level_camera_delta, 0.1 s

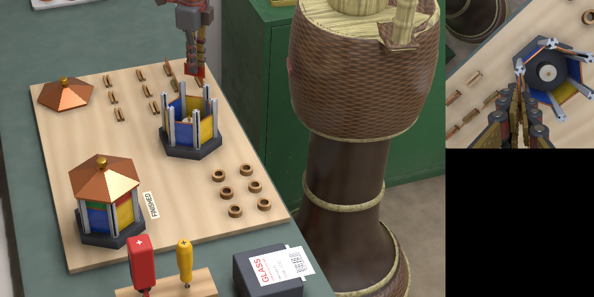R -70 1005 1502, 0 100 0, -35 1 -94, 2. Base. Camera 2111, 0 65 76, 100 0 0

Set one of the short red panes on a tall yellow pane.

R499508495500486501498 B500500500
